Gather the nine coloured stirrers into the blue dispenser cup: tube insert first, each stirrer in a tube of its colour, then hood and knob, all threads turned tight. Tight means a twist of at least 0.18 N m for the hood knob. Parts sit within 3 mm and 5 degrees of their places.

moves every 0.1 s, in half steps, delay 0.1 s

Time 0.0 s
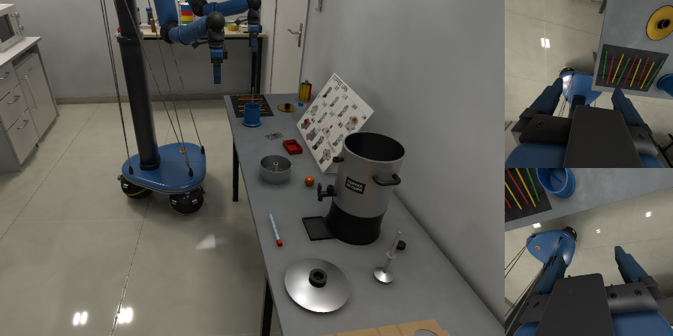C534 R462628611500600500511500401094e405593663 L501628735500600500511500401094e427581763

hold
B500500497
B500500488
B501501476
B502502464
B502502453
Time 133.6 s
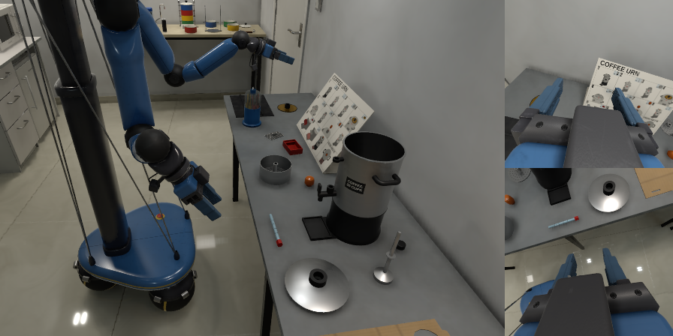C534 R481645416559581505507501400052e416631480 L541609630591536523526495404094e417626610

B502487509
B501492505
hold
B500498501
B499496503
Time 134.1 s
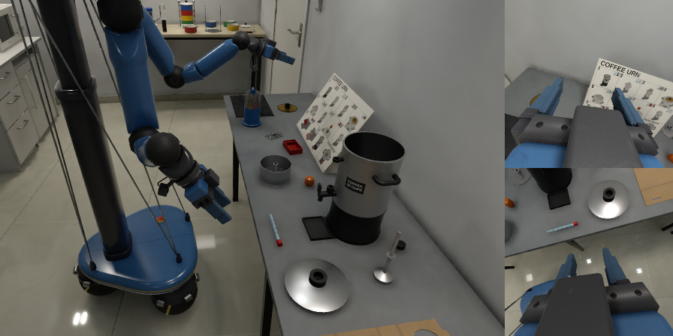C534 R485645414559581506509501400052e419631477 L540609630590536525528495404094e418626607

B498492506
B496489508
B495486509
B494483511
B494480513
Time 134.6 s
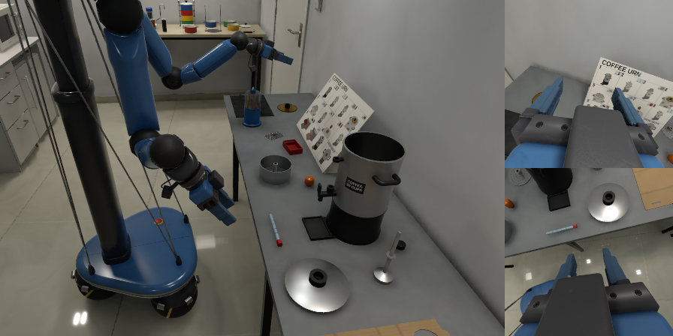C534 R488645411558581507512501401052e421631471 L537609628589536527531495405094e415626602

B493478515
B492475517
B491473519
B490470521
B490467522
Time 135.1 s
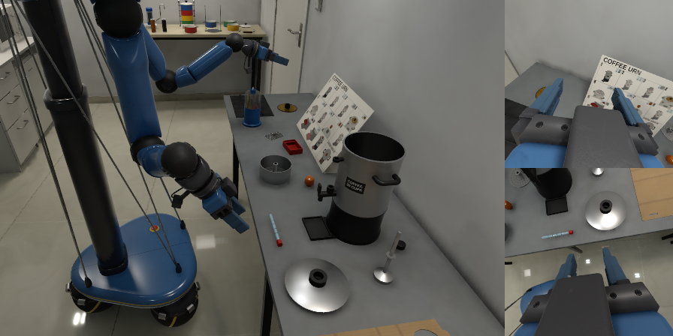C534 R498645403558581512519501402052e426631460 L530609624587536534538495408094e411626589

B489465523
B488463525
B488461527
B488459528
B487458529
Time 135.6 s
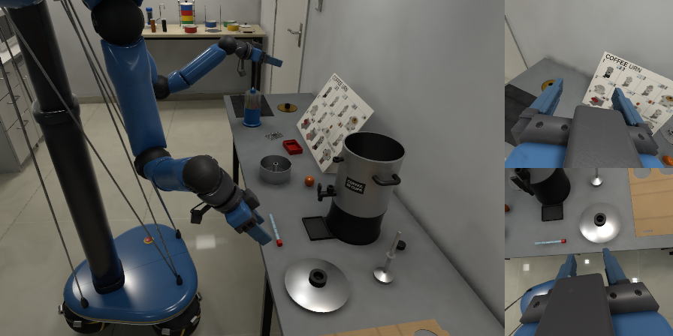C534 R512645394556581518529501404052e434631443 L522609617583536543547495412094e407626571

B486456530
B486455531
B486453532
B485452532
B485451533
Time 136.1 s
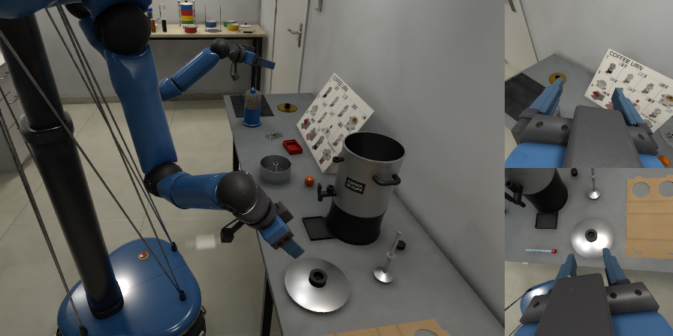C534 R528645386554581524539501408052e446631425 L513609608578536551557495418094e404626548

B485451534
B485450534
B484449534
B484449534
B485450535
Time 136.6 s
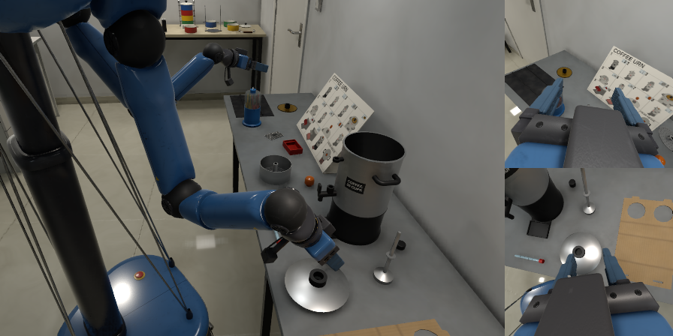C534 R548645378550581531551501414052e462631406 L504609597571536561567495426094e403626523

B485450534
B485450534
B485451534
B485452533
B485453532
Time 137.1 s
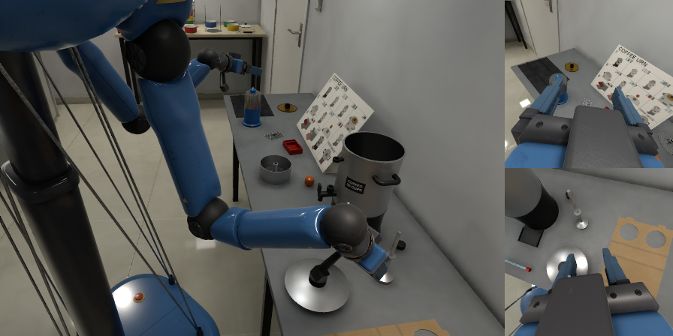C534 R568645374546581537562501422052e480631390 L497609584562536570576495435094e406626498

B486454531
B486455531
B487456530
B487458528
B487460527
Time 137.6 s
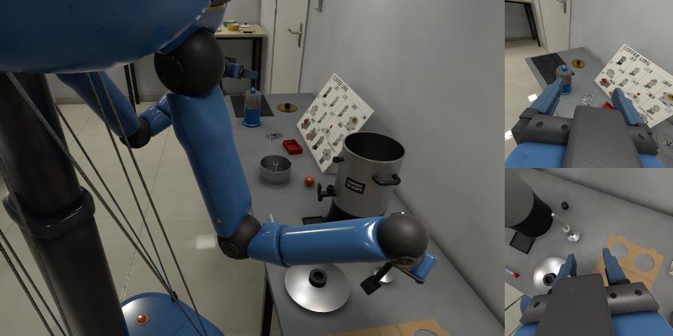C534 R587645372541581542571501429052e497631378 L492609573553536577583495445094e412626477

B488462526
B489464525
B489466523
B490469521
B491471520
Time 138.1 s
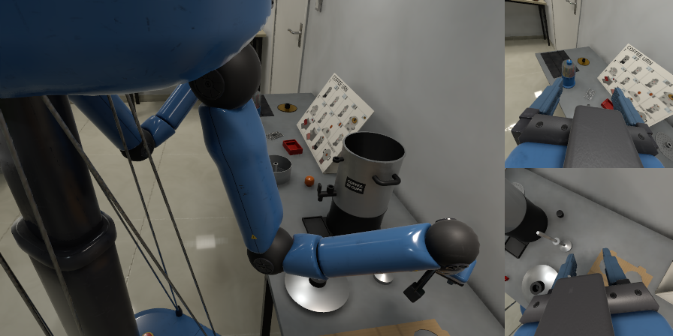C534 R603645371537581546577501436052e512631369 L489609563546536581588495453094e418626460

B492474518
B492476516
B493479514
B494482513
B495485511
